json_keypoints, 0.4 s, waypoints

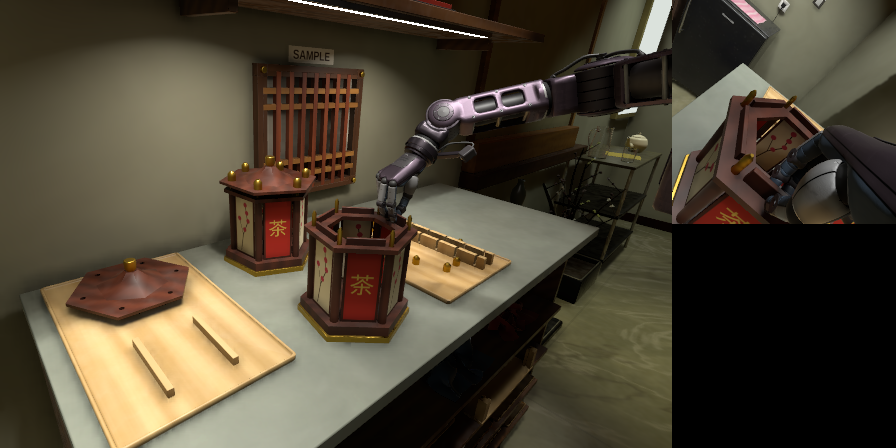R 514 -2 191, -1 7 -100, -3 100 7, 0, tips 13 32 104, 20 45 105, 5 45 106, -8 36 47, -18 35 43. Base. Camera -11 465 446, 78 -50 -37, -52 -85 6
{"arm": {"points": [514.3, -9.6, 310.6, 513.9, -11.8, 190.2, 513.3, 8.5, 191.6], "thumb": [12.9, 32.3, 104.5], "index": [20.4, 45.2, 105.2], "middle": [5.2, 45.2, 106.1], "ring": [-8.2, 35.6, 47.3], "little": [-18.4, 34.8, 43.2]}, "base": [0.0, 0.0, 0.000]}

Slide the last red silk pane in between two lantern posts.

{"arm": {"points": [514.7, -10.3, 311.1, 514.2, -12.4, 190.7, 513.5, 7.6, 192.1], "thumb": [15.3, 45.2, 100.1], "index": [18.0, 38.3, 102.4], "middle": [4.8, 38.8, 102.5], "ring": [-8.2, 35.8, 47.0], "little": [-17.9, 34.1, 43.8]}, "base": [0.0, -0.1, 0.000]}
